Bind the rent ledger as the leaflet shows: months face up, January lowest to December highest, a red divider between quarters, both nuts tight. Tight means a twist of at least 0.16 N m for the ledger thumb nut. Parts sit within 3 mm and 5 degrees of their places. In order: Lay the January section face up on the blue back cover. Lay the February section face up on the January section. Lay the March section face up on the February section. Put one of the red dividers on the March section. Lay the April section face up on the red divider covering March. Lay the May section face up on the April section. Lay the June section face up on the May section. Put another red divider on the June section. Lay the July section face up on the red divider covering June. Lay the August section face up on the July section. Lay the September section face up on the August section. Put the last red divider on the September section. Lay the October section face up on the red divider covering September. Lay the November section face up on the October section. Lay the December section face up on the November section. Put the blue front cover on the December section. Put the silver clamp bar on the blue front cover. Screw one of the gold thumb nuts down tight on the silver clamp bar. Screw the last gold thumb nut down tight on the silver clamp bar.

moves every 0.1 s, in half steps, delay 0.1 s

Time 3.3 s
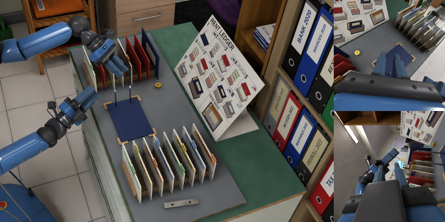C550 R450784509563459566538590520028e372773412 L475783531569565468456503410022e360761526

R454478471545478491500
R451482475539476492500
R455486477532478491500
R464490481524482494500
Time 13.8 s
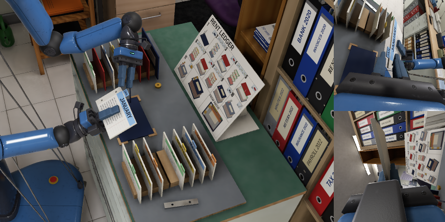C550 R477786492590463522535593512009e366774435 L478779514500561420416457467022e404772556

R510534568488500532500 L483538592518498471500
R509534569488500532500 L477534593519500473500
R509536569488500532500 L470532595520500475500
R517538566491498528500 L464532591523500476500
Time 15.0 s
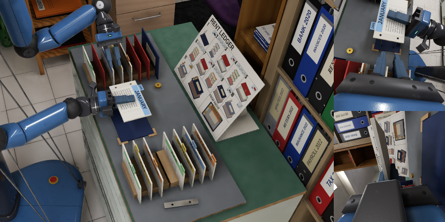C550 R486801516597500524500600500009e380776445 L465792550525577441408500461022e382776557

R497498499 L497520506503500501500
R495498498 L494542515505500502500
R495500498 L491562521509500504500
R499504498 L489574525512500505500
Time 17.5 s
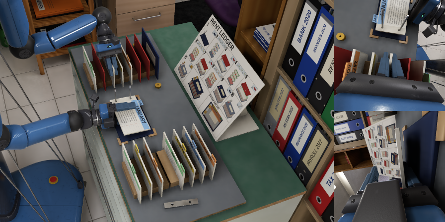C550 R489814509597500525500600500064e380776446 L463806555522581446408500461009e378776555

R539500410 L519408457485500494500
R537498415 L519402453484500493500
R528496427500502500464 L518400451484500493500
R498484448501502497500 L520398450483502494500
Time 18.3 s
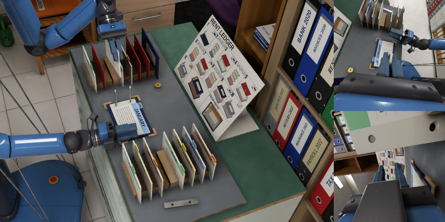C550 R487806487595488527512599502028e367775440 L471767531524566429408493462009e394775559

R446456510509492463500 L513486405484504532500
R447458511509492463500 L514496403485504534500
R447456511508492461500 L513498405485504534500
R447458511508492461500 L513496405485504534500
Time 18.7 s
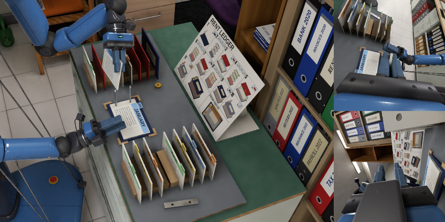C550 R475797489587461531538592509028e366774439 L475765510506561421412466468009e404772555

R444458511506492462500 L513496404486506536500
R444458511506492462500 L513496404486506536500
R446456510508490461500 L513496408486504533500
R458450515507492464500 L512496422488502527500
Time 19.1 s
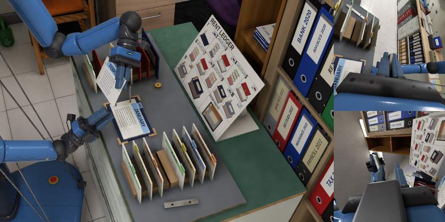C550 R463787491570438534561578517028e368775439 L477764489487551415422441476009e414769550

R474442519506494469500 L509496442491502521500
R507434526504496479500 L504500470495500512500
R535432531 L501500493
R543440528
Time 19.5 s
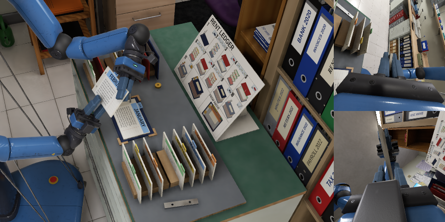C550 R464774496559427533571567521028e371775441 L478763481482546413429433479009e417767547

R536452523
R521472513 L500500500
hold
R501500497
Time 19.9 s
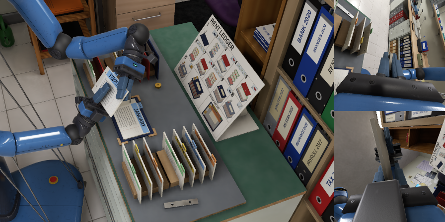C550 R469767499559427533571567521028e373776442 L478763481482546413429433479009e417767547

R499500498499500498472
hold
hold
hold
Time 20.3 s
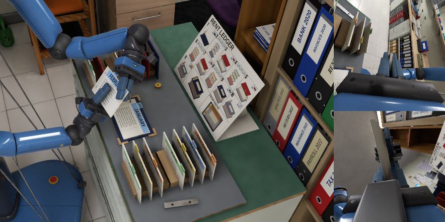C550 R469767499559426534572567520023e373776442 L478763481482546413429433479009e417767547

hold
hold
L499500498501500502513
hold
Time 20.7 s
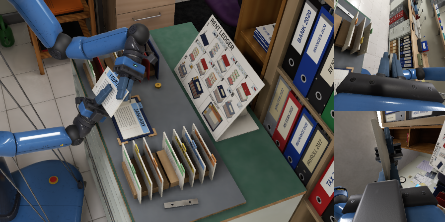C550 R469767499559426534572567520009e373776442 L478763481482546413429433479009e417767547

hold
hold
R497502499 L502496503
R488518495500500504500 L512486514501500497500
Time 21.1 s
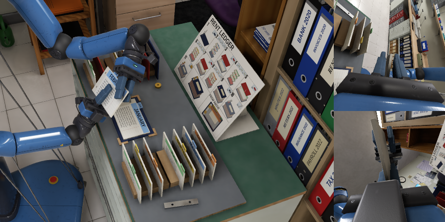C550 R469768499559426534572567520009e373776442 L478763481482546413429433479022e417767547

R482536492499502510500 L529482523502500495500
R495542503496504521500 L555504517506498485500
R512540518493506529500 L581530505511496475500
R520536523494508533500 L590546498513496470500
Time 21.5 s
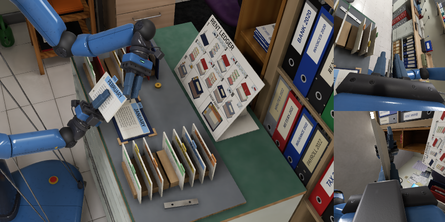C550 R469777500572439533560579516009e370775439 L492765484490553416421445475022e424763547

R523536524494508535500 L590552493512496468500
R521536525493508536500 L589554491514494467500
R519534526493508536500 L589554491515494466500
R516534525493508536500 L589552491514494467500
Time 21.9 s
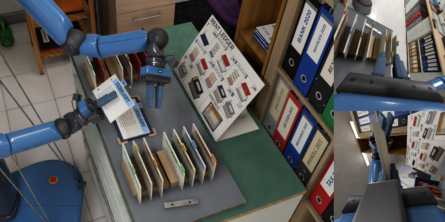C550 R473784505586459531540591509009e371775436 L510776482504561421412464469022e431758544

R518536524493506536500 L589552491514494467500
R518538524493506536500 L589552491514494467500
R518538524494508533500 L587550492514494467500
R525540528494508533500 L572542494512494473500
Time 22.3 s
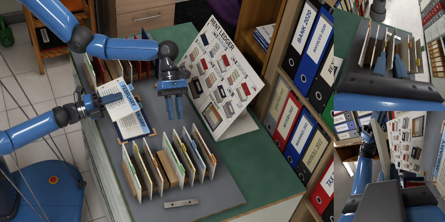C550 R477793511595485527515599503009e373775436 L529787480521565427408489463022e439752541

R532540528495506528500 L553530496509496479500
R537536525496504518500 L527516499
R538530518 L509504500502498495500
R524516510499500503500
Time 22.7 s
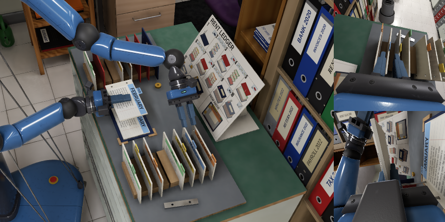C550 R485800516597499525501600500009e379776444 L536791480529565430408500462022e442748540

hold
hold
hold
hold
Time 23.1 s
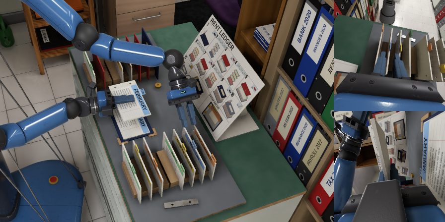C550 R486801516597500525500600500009e379776444 L536791480529565430408500461022e441749540

hold
R500500500 L498520501501500502500
R499500498 L498542501504500503500
R499502498 L500560500
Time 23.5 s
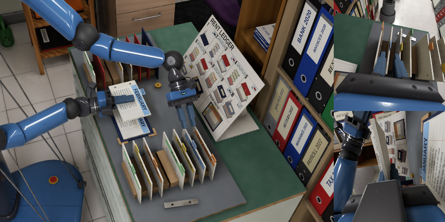C550 R486801516597500525500600500009e379776444 L536796480529566431408500461022e442748539

R499504498 L502572499505500502500
R500506500 L500566500
R500508500 L500548500503500501478
R498508501 L498528501503498501500
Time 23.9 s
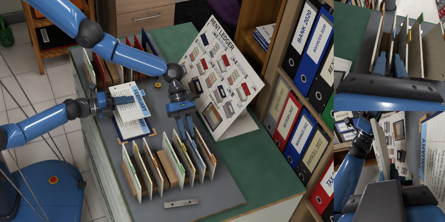C550 R486803516597500525500600500009e379776444 L536810480528568433408500462022e447742538

R498508501
hold
hold
R500500500
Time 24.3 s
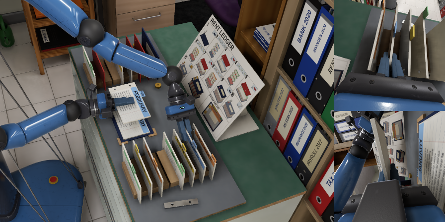C550 R486804516597500525500600500009e380776445 L536811480528569433408500461009e447742537

hold
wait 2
R499508498500500500540
R499518498500500500540
R500526500500500500540
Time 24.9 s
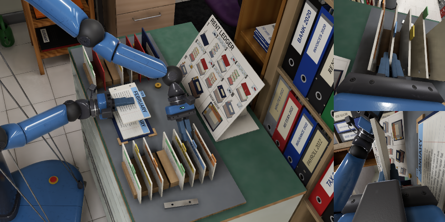C550 R486805516597500525500600500009e380776445 L536811480528569433408500461009e447742537

R500530500500500500540
R498530501500500500540
R498526501500500500529
R501518497
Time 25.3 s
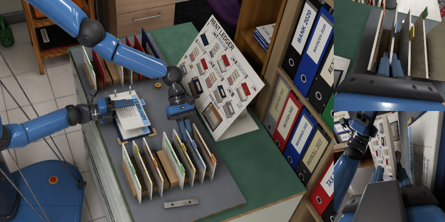C550 R486812516597500525500600500057e382776448 L536811480528569433408500461009e447742537

R503512489
R514506464
R527502437 L500494500
R536500418 L500472500497500499500
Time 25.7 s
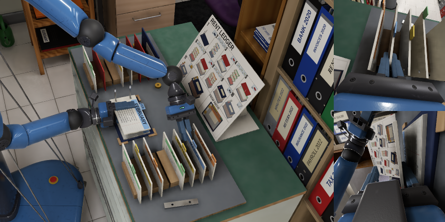C550 R488814511597500525500600500060e381776446 L536811480528569433408500461009e447742537

R538500412 L500444500494500497500
R535498416 L498414501491500496500
R528496427500500500468 L498394501491500496500
R500486447 L496388500489502497500
